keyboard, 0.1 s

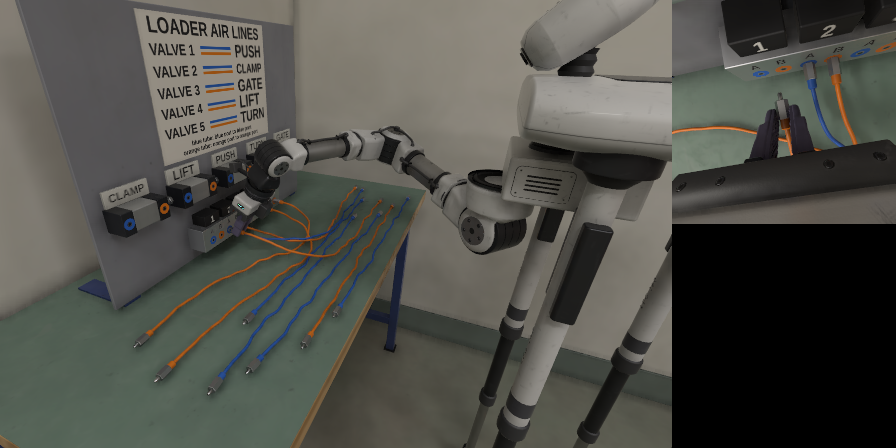R -234 406 790, -46 87 17, 35 0 94, 14. Base. Camera 503, 1 44 90, 100 -2 0

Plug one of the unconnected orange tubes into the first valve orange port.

> a4 f6 w3 x14
